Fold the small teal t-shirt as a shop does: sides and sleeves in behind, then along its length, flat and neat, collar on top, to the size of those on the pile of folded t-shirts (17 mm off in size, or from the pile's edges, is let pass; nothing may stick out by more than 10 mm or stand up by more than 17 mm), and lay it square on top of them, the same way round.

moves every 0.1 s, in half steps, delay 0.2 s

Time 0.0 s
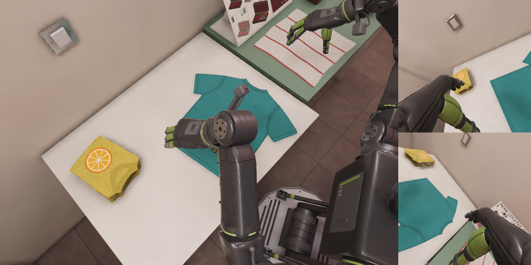C566 R584659401500600500408500538096t515488623i521606624m504606625r487607622l472604602e665658394 L493654314500600500592500462096t515512623i521394624m504394625r487393622l472396602e524641237

R500498497 L500498497
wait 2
Re499506504 L503500497e497496497
R503498497e498506509 Le494492495
Re498508509 Le491488495
R500500497e496508510 Le491488495
Re493510510 Le491486492
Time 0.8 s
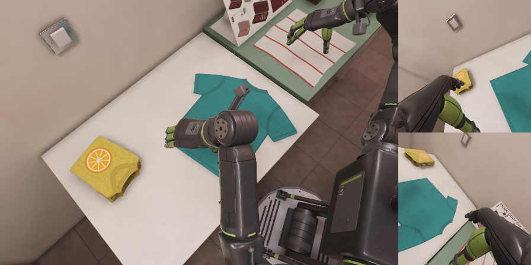C566 R584659401500600500407500538096t515488623i521606624m504606625r487607622l472604602e665658395 L493654314500600500592500462096t515512623i521394624m504394625r487393622l472396602e523640236

R501498499e489514512 Le491486492
R501498499e486516512 Le490484493
Re485518511 Le488482492
Re481520509 Le490480491
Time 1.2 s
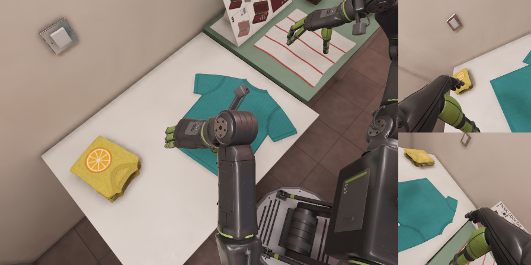C566 R584660401500600499408500538096t515488623i521606624m504606625r487607622l472604602e663661398 L493654314500600500592500462096t515512623i521394624m504394625r487393622l472396602e521636234

R501500499e479522508 Le491480492
Re479520505 Le493480493
Re482518502 Le493480493
Re483514498 Le493482493
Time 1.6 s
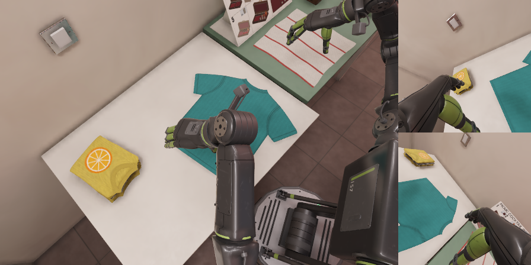C566 R584660401500600499407500538096t515488623i521606624m504606625r487607622l472604602e659665399 L493654314500600500592500462096t515512623i521394624m504394625r487393622l472396602e519632232

Re486512495 Le491480495
R500496497e487512493 Le491480495
R501496499e488510489 Le493478493
Re491508489 Le494480495
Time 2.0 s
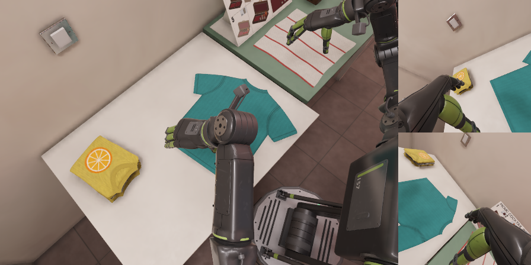C566 R584660401500600499407500538096t515488623i521606624m504606625r487607622l472604602e655667398 L493654314500600500592500462096t515512623i521394624m504394625r487393622l472396602e517627231

Re494506489 Le496482496
Re498502490 L503498497e497486497
Re500500492 L503496497e497488497
R500496497e500498492 Le497490500
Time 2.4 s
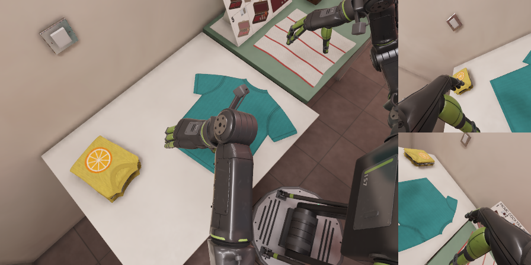C566 R584660401500600499407500538096t515488623i521606624m504606625r487607622l472604602e654669396 L493654314500600500592500462096t515512623i521394624m504394625r487393622l472396602e516623229

R500494497 L501496496
L501496496
Re500502497 Le500496500
R503496497
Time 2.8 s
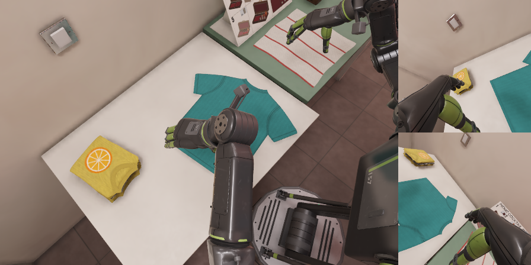C566 R584659401500600499407500538096t515488623i521606624m504606625r487607622l472604602e654668395 L493654314500600500592500462096t515512623i521394624m504394625r487393622l472396602e515622229

hold
hold
hold
hold
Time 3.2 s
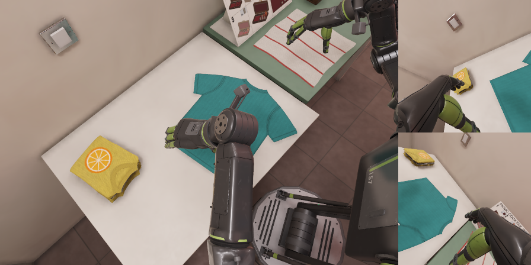C566 R584660401500600499407500538096t515488623i521606624m504606625r487607622l472604602e654669394 L493654314500600500592500462096t515512623i521394624m504394625r487393622l472396602e515621229

R498496496 L500496494 B500500499
R494496495501498501500 L498496490500498500500 B500500496
R487496493 L496498483 B500500493
R481496491500496500500 L496498478500496500500 B500500489
R477496490500494500500 L494498473500494500500 B500500487
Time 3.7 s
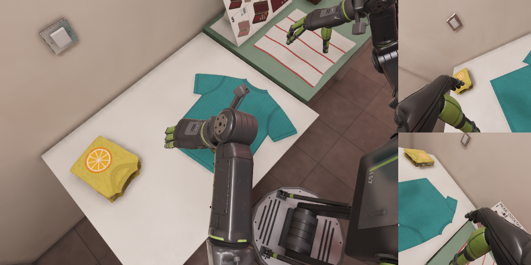C566 R584659401500600500407500538096t515488623i521606624m504606625r487607622l472604602e654668394 L493654314500600500592500462096t515512623i521394624m504394625r487393622l472396602e515621229

R474498487500494500500 L491496468500494500500 B500500484
R469498487500494500500 L489498464500492500500 B500500482
R465496486500492500500 L491498461502492501500 B500500480
R463496485499492502500 L489498460500492500500 B500500479
